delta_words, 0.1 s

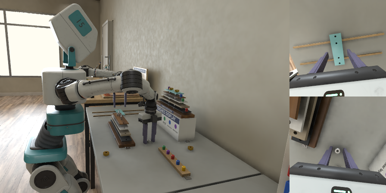R 44 464 1043, 0 100 0, 83 0 56, 45. L -194 411 1609, 1 100 1, 95 -1 33, 79. Base. Camera 477, 1 20 98, 100 -4 0

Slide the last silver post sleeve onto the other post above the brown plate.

R right 0 close 40 B500500500
